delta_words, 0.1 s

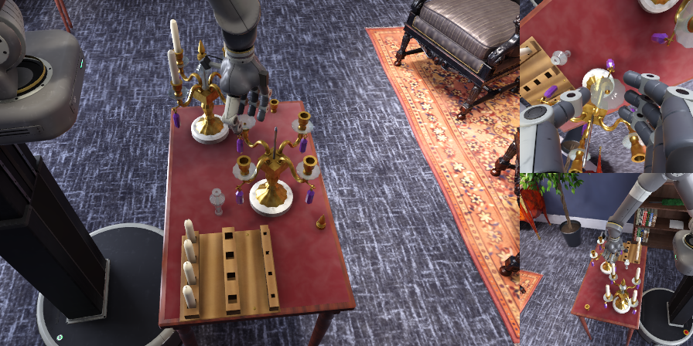R -25 670 719, 3 100 -3, 45 1 89, 50, tips 0 -35 175, 30 32 178, 0 38 178, -30 31 178. Base. Camera 917, 2 78 63, 100 -2 0

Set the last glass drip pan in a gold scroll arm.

R down 9 close 15t500505499i500500500m500492499r500501499 B500500500
